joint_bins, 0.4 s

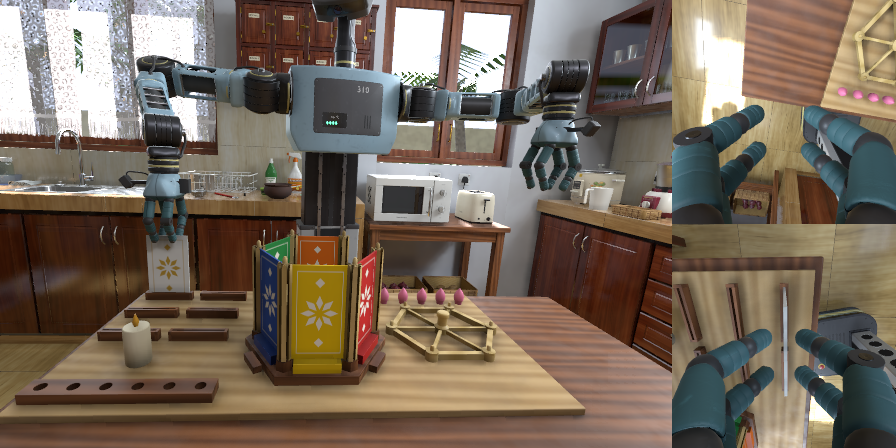R joints 64 110 -95 126 -102 60 30, 276 -445 163, 3 -1 -100, -98 18 -3, 18, tips 19 -17 131, 19 17 131, -19 17 131, -19 -17 131. L joints 86 76 -82 105 -90 94 -61, 445 372 304, 0 0 -100, 0 -100 0, 32, tips 19 24 131, 19 -24 131, -19 -24 131, -19 24 131. Torso joints 819. Base. Camera 1060 -259 347, -95 24 -20, 23 97 4

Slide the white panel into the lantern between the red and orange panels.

125 126 125 126 125 123 130 42 128 128 128 128 128 128 128 128 128 128 128 128 128 129 128 129 128 128 128 74 128 128 128 128 128 128 128 128 128 128 128 128 128 128 128 128
